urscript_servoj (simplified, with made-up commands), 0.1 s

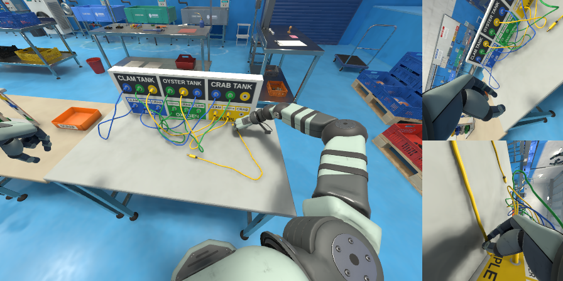R joints 104 61 54 70 20 -41 -154, 601 -372 824, 57 1 -82, 4 100 4, 0, tips 12 30 105, 14 47 105, 6 37 53, -9 35 48. L joints 171 -12 -36 112 -44 -25 -25, 474 279 1081, 9 18 -98, -91 42 -1, 11, tips 13 -23 104, 13 -56 105, 6 -36 63, -8 -34 56. Torso joints 627. Base. Head -22 48. Camera 127 -31 1359, 62 -25 -75, -37 -93 0
right: servoj([1.8210, 1.0573, 0.9476, 1.2255, 0.3526, -0.7143, -2.6872])
right: rq_move(255)
right: set_thumb([0.012, 0.030, 0.105])
right: set_index([0.014, 0.047, 0.105])
right: set_middle([0.006, 0.037, 0.053])
right: set_ring([-0.009, 0.035, 0.048])
left: servoj([2.9823, -0.2031, -0.6329, 1.9526, -0.7616, -0.4302, -0.4446])
left: rq_move(221)
left: set_thumb([0.013, -0.023, 0.104])
left: set_index([0.013, -0.056, 0.105])
left: set_middle([0.006, -0.036, 0.063])
left: set_ring([-0.008, -0.034, 0.056])
set_torso([0.627])
set_base([0.000, 0.000, 0.0000])
set_head([-0.3828, 0.8381])

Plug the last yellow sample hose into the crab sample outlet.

right: servoj([1.8988, 1.1258, 0.9433, 1.3155, 0.3930, -0.6629, -2.6671])
right: rq_move(253)
right: set_thumb([0.014, 0.042, 0.101])
right: set_index([0.015, 0.037, 0.101])
right: set_middle([0.006, 0.038, 0.052])
right: set_ring([-0.009, 0.035, 0.047])
left: servoj([2.9835, -0.2038, -0.6330, 1.9540, -0.7617, -0.4300, -0.4447])
left: rq_move(220)
left: set_thumb([0.012, -0.023, 0.104])
left: set_ring([-0.008, -0.034, 0.055])
set_base([0.000, 0.000, 0.0001])
